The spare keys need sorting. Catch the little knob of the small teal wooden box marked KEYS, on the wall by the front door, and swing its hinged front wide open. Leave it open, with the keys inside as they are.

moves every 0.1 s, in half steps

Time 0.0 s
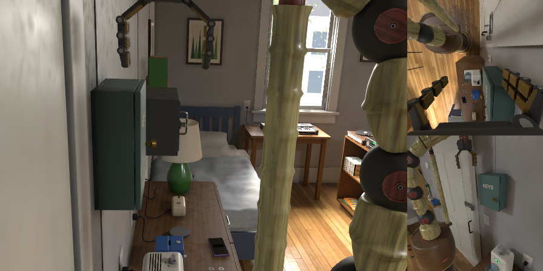C515 R485521437500600500400500491132e571499401

R504498498
hold
R504496495
R504496495e492506502
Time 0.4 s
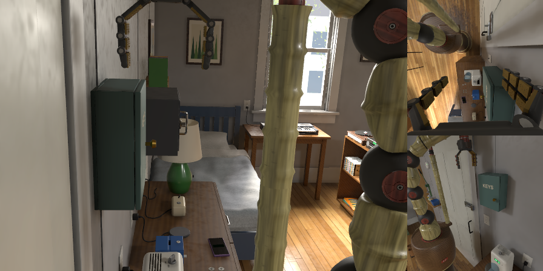C515 R485521437501600500400501491132e570499401

R504496495500500500460
R508498498501494502460
R511496499505486504460
R517498502507476508460
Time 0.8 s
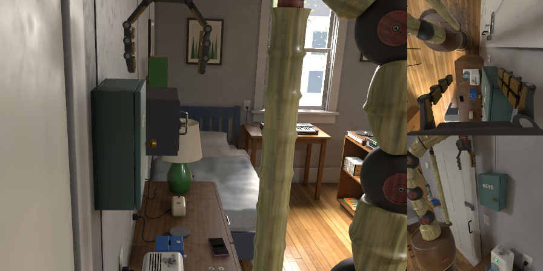C515 R485521437499600501401499485110e572500400

R522500506507470510460
R523502513508466511460
R521504518510466510460
R520506524510466510463
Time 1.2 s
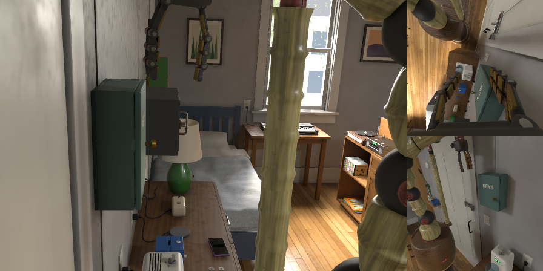C515 R489523441491599506408494461073e580500397

R520510528510464510500
R520512532508464511500
R521514534508464511500
R519516540510466510500
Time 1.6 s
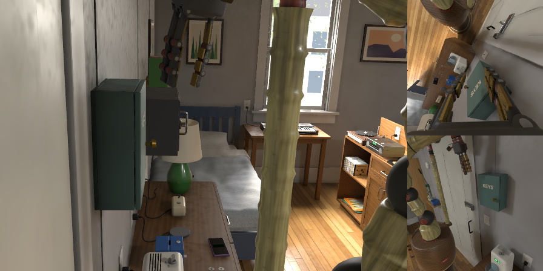C515 R493526448481598508422489439050e586501392

R517520543510466510500
R513522545510464510500
R510526549510464510500
R508530553510464510500
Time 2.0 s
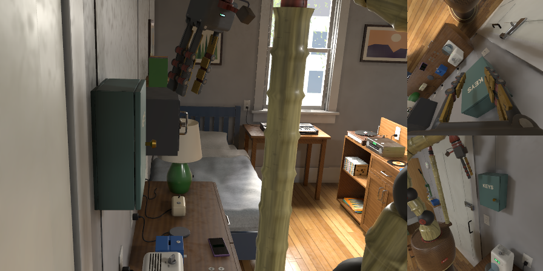C515 R495532458471595508441489420050e588502388

R507532555510464510500
R504534557510464510500
R500536559510466510500
R495540562512466509500
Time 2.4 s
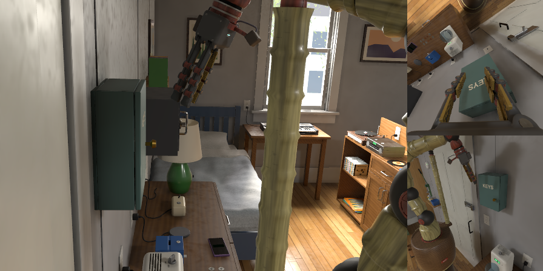C515 R495540471462593505464490407050e584502388

R491544564512464509500
R485548565510464510500
R481552565510464510500
R476554565510466510500
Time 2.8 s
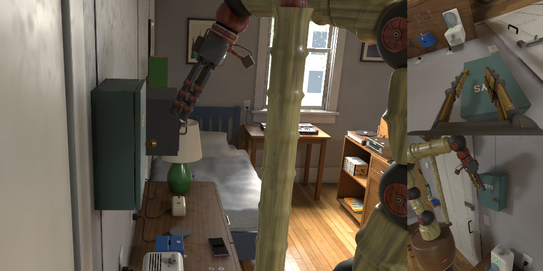C515 R491550485455589500490495401050e578502395

R475554563510468510500
R475546554507472510500
R479536541507478508500
R488520520505488504500
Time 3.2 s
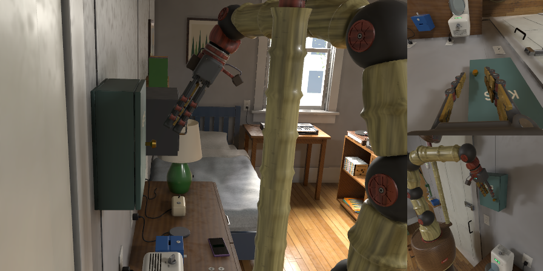C515 R485560496451587495508499400050e571503407

R497504504504496503500
hold
hold
hold
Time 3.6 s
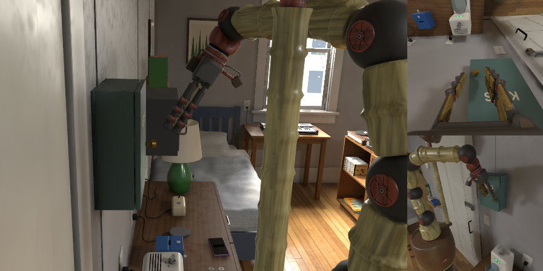C515 R485560496450586496509500400050e571503407

Re493512513
hold
R504498498
R502500495500500500490
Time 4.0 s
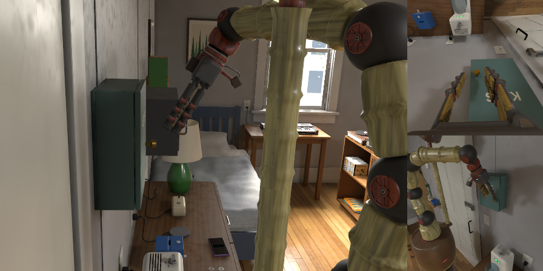C515 R485560497450587496509500400050e570504408

R492510493
R480522493
R469532494
R467538493
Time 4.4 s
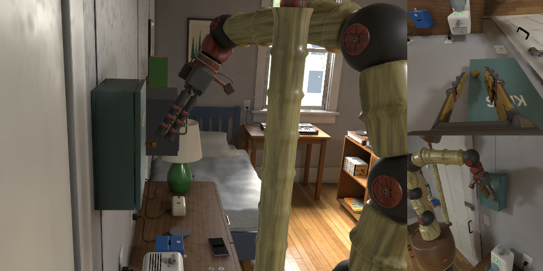C515 R480566496450587496509500400045e569504409

R469538494
R476534493
R486524494
R493516495
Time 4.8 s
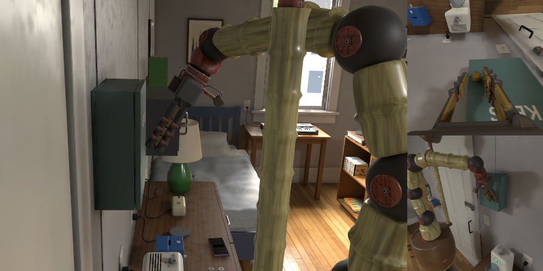C515 R475573495450587496509500400040e567505411

hold
hold
R501498497
R501498497500500500460
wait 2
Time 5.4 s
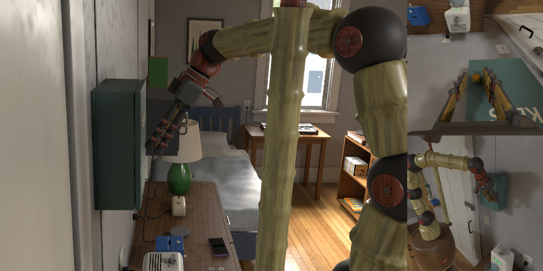C515 R475574495450587495509500400040e567505411

hold
hold
hold
hold
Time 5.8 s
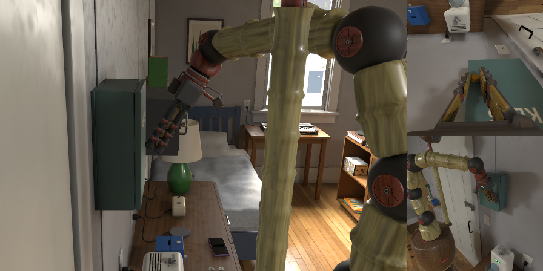C515 R475574495450587495509500400023e567505411

hold
hold
hold
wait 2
R509498500500508500500
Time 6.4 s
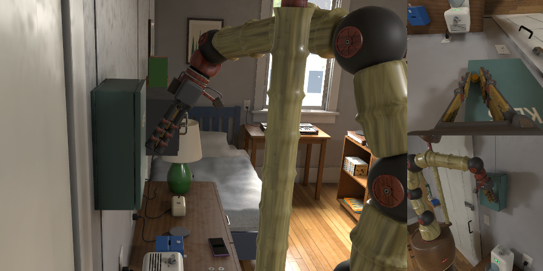C515 R475574495450587495509500400023e567505412

R518498499500514500500
R530498497500520500500
R545496494500524500500
R558496489500530500500
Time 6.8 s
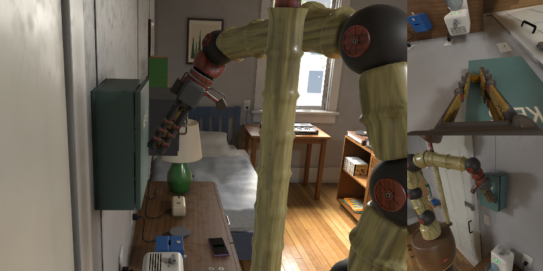C515 R478574494450586501497499400023e571504406

R562496485500532500500
R560496481500536500500
R556496477500538500500
R553496472500538500500
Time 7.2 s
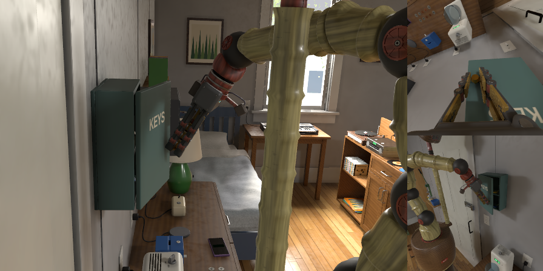C515 R490574490452586514471500404023e579505393

R553496467499536498500
R553496463500536500500
R551496459498538501500
R546496455498538501500
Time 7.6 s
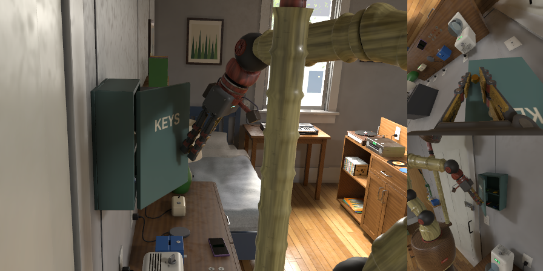C515 R500574484458586528445500416023e589507379

R542496452498536501500
R538496448498536501500
R534496445498536501500
R529496441496536502500
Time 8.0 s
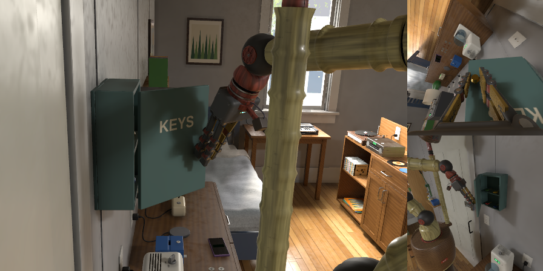C515 R508574475468586539424501435023e601511371

R524496439496536502500
R519496438496536502500
R513496436496536502500
R508496434496536502500
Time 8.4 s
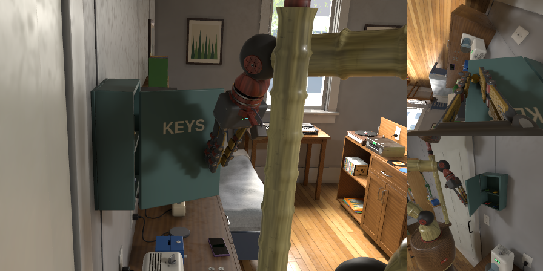C515 R513574463480586547409501459023e614514374

R502498433496536502500
R498496433496534502500
R493498433496534502500
R487498434495534503500
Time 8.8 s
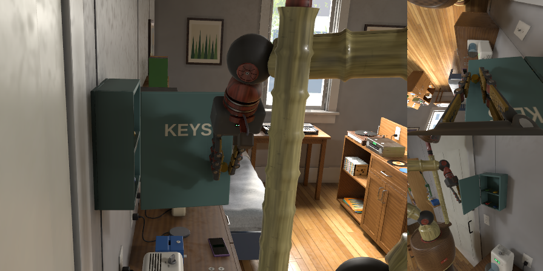C515 R515574451493586551401501485023e619514387

R482498437496534502500
R479498445496530502500
R479498452497524504500
R477498462497518504500
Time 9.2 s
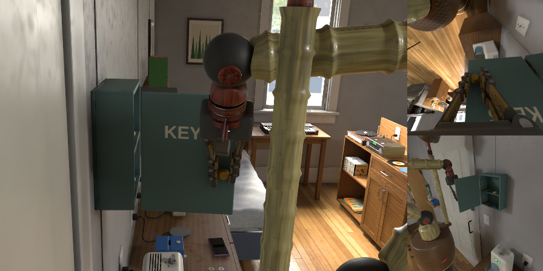C515 R514574440505586551400500509023e612511396

R480498472497514504500
R483498484
hold
Re502512499
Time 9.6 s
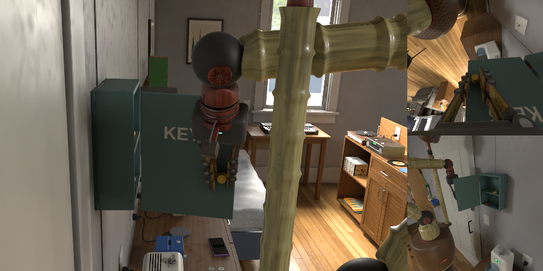C515 R513574436508586550402500517023e609509398

hold
hold
R487498500500496500517
hold
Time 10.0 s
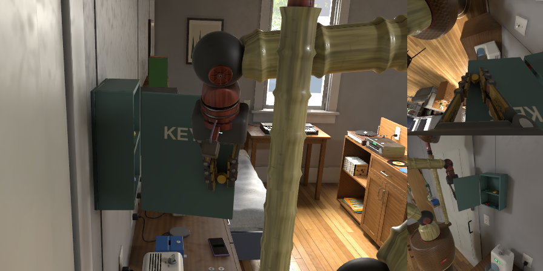C515 R513574436508586550401500517023e609510398

hold
hold
R494500501498498501500
hold
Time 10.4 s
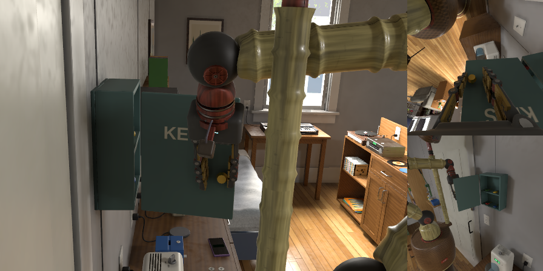C515 R511574437508586550401500516041e609510398

R503496496498500501540
R500486484492498502540
R498472467483498502540
R496456450477500503540
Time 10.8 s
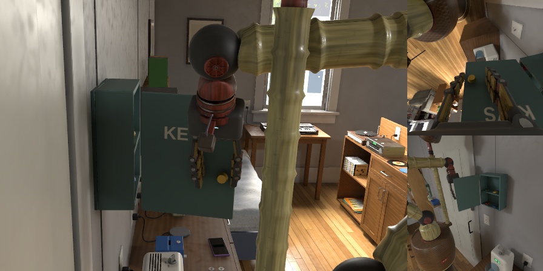C515 R510572434506589545401499516059e610510397

R497448440471500504540
R496444434468500504532
R497446436468500504500
R496454446472500504500
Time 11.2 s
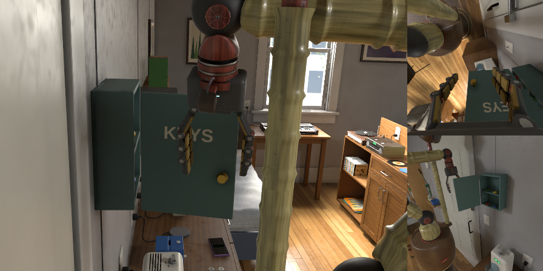C515 R509561422503597526401499516094e609509397

R498464458479500502500
R501478477487500500500
hold
R504498498
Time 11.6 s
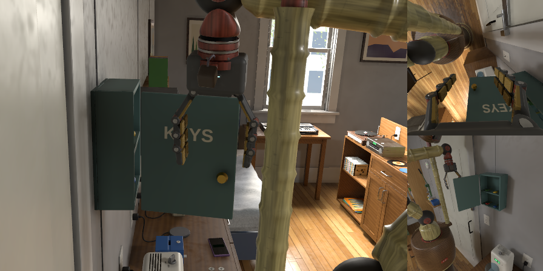C515 R508557416502599516401500516100e608508396

hold
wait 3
R505496497
hold
hold
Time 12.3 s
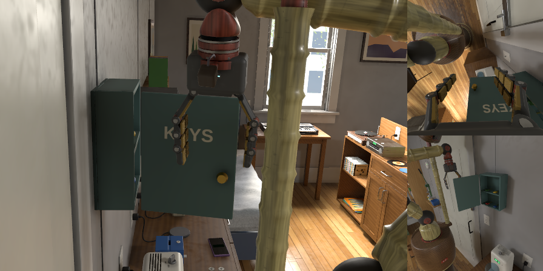C515 R508556416502599516401500516100e608508396

hold
hold
hold
hold
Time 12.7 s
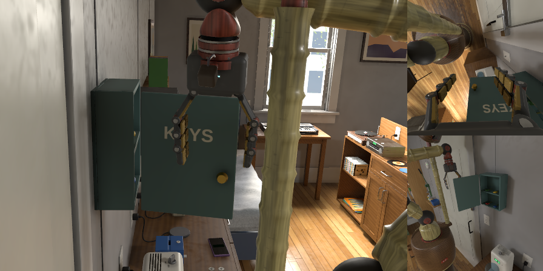C515 R508556416502599516401500516100e608508396

hold
hold
hold
hold
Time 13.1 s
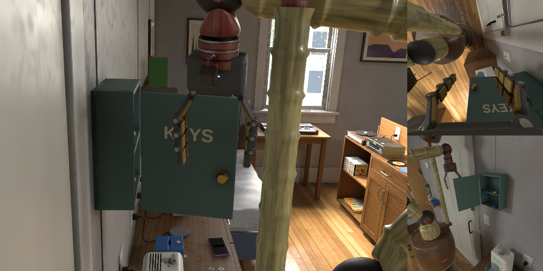C515 R508556416502599516401500516100e608508396

done
